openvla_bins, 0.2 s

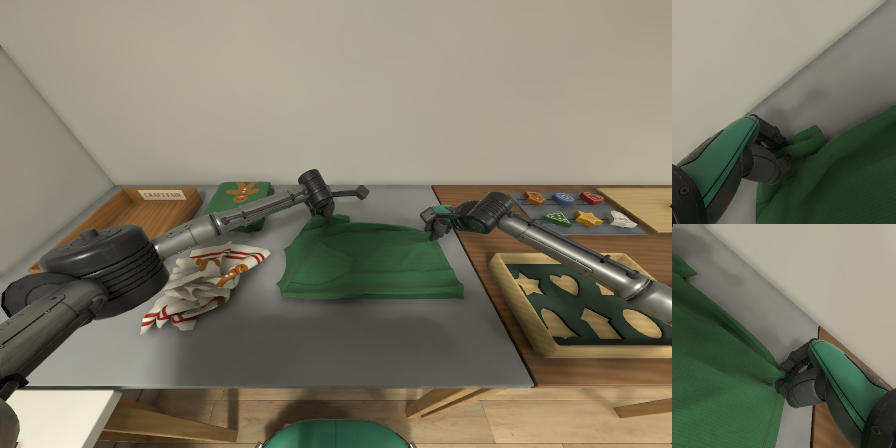R 269 35 631, -1 68 73, 0 -73 68, 1, tips 16 42 123, 20 58 125, 4 59 125, -13 54 121, -28 56 109. L -26 -14 680, 2 69 72, 1 72 -69, 0, tips 16 -44 121, 21 -59 125, 4 -57 123, -12 -55 122, -28 -57 110. Base. Head 0 36. Camera 481, 0 -71 -70

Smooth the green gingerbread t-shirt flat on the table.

129 127 126 129 128 128 0 128 129 127 128 128 128 128 128 128 128 128 128 128 128 128 127 124 123 129 128 128 0 128 128 128 128 128 128 128 128 128 128 129 128 128 128 128 128 128 128 128 128
